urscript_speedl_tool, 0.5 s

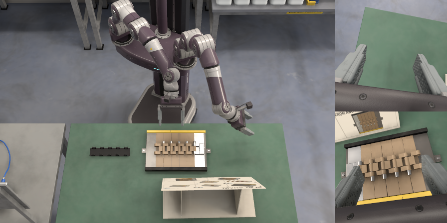R -12 1598 893, -1 69 -72, -100 0 2, 94. L 355 1614 885, 67 74 0, -1 1 -100, 77. Base. Camera 1775, -2 86 51, 100 2 0

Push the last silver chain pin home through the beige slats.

halt
